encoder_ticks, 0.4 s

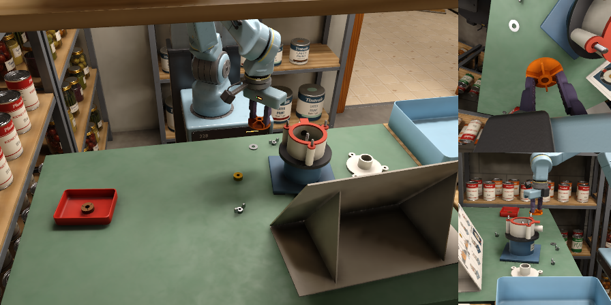R joints 32 25 53 99 -45 80 -127, 523 51 160, 0 -1 -100, 75 66 -1, 31. Torso joints 423. Base. Camera 1390 -173 721, -78 14 -61, 17 98 1
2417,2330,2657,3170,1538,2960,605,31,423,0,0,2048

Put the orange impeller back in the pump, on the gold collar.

2228,2429,2638,2955,1417,3132,570,0,422,0,0,2048
